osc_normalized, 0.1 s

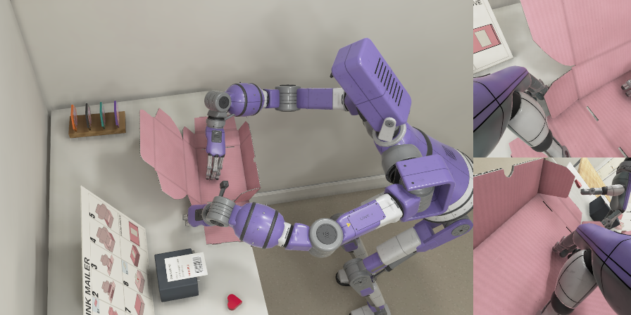R 629 -167 14, 22 1 -97, 3 100 2, 96, tips 15 -13 122, 22 106 124, 4 106 125, -12 107 122. L 677 67 52, -36 -41 -84, -92 28 26, 96, tips 15 12 123, 21 -104 125, 4 -106 125, -12 -107 122. Base. Camera 770 1111 1559, -11 -64 -76, -99 16 1

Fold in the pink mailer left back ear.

[0.000, 0.000, 0.000, 0.000, 0.000, 0.000, -0.83, 0.000, 0.000, 0.000, 0.000, 0.000, 0.000, 0.000, 0.000, 0.000, 0.000, 0.000, 0.000, -0.064, -0.033, 0.060, 0.029, 0.047, -0.003, -1.00, 0.000, 0.000, 0.000, -0.002, -0.003, -0.006, 0.000, 0.000, 0.000, 0.000, 0.000, 0.000, 0.000, 0.000, 0.000]
